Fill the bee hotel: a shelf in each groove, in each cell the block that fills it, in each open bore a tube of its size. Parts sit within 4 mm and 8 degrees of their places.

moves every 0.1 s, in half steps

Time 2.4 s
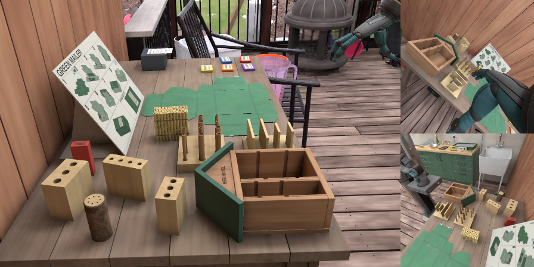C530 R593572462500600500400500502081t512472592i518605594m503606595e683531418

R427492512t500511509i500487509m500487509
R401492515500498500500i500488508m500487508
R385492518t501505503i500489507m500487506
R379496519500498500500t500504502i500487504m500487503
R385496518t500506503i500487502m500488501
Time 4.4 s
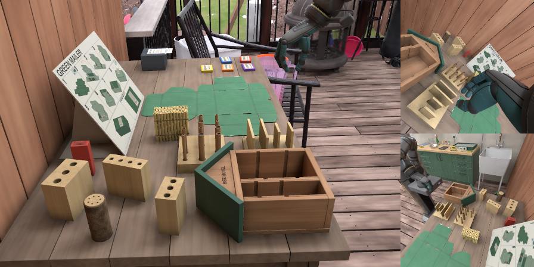C530 R554577468500600500400500500015t513524604i518551605m503552605e628531410

R498560500t500501500i500501500m500501500e500552502
R498562500t500503499i500499499m500499499e500554502
R500560500t499497501i500504501m500502500e500554500
R500554500m500501501e500554500
R500556500e500554500
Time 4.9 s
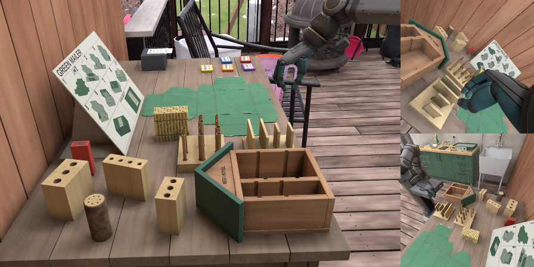C530 R553589468500600500400500500012t513527604i518551605m503552605e628543410

R500554500t500499501e500554500
R500552500e498554500
R500550500e498552500
R498550502e498552502
R498552502e500552502
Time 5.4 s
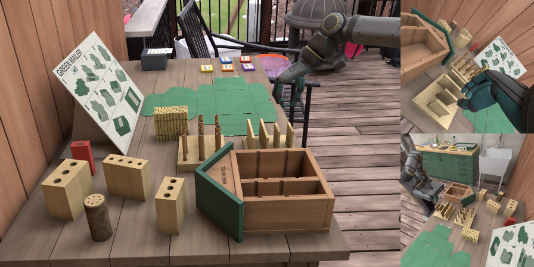C530 R553602468500600500400500500014t513526605i518552605m503552606e628554410

R500552502e500552502
R500548500e500552500
R500536500e500550500
R498522500e500534500
hold
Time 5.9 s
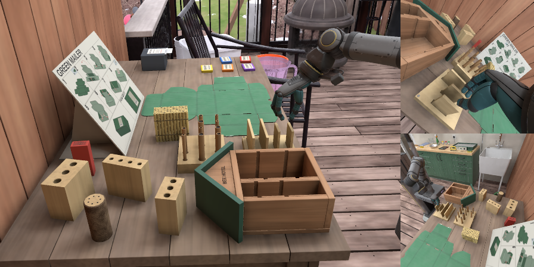C530 R553611468500600500400500500013t513526605i518552605m503552606e628565410

R500502500
hold
hold
hold
R509504496500498500500
R519510492
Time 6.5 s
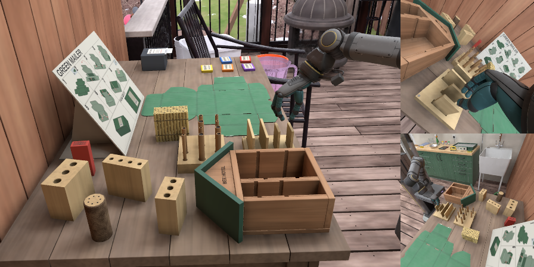C530 R554611468500600500400500500013t513526605i518552605m503552606e629565410

R519524492500498500500
R511536496
R504542499
R502538500
R500526500
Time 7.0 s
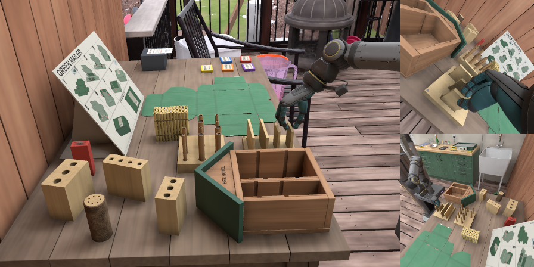C530 R557618467500600500400500499013t513526605i518552605m503552606e632564410

hold
hold
Rt500504500i500498501m500496500
Rt500506500i500496501m500494500
Rt500506500i500495500m500494500
